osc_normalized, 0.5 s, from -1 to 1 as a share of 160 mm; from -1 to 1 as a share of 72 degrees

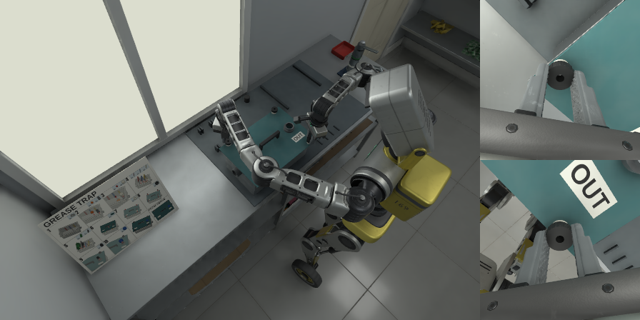R 344 -26 192, 0 0 -100, 84 -54 0, 26. L 598 228 193, 0 0 -100, -88 -48 0, 26. Base. Camera 90 721 1219, 34 -38 -86, -73 -68 1

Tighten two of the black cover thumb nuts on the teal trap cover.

[0.003, -0.004, -0.001, -0.003, 0.005, -0.805, 0.71, 0.002, 0.002, -0.001, 0.000, -0.001, -0.795, 0.71, 0.000, 0.000, 0.000]
